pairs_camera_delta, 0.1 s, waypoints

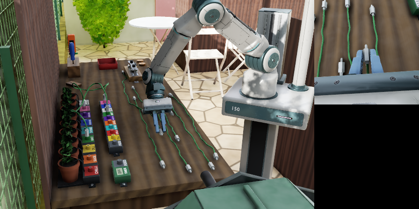R 13 96 1403, 13 93 -35, -98 7 -18, 15. Base. Camera 699, 0 -92 -39

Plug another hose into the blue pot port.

position x=-40 y=-111 z=+7 rotation rx=+18.9 ry=-27.1 rz=-2.0 grip=-15 | base forward=+0 left=+0 turn_left=+0.0
